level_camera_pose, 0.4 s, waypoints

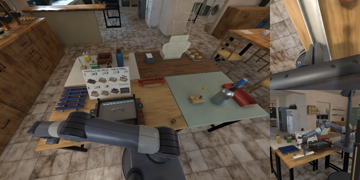R -511 730 133, -1 100 0, -13 0 99, 2. Base. Head -8 52. Camera 793, 0 79 62, 100 0 0
R372683283499600500487500599002 B500500500 E500500

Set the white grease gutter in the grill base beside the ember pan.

R396658287499600500487500599000
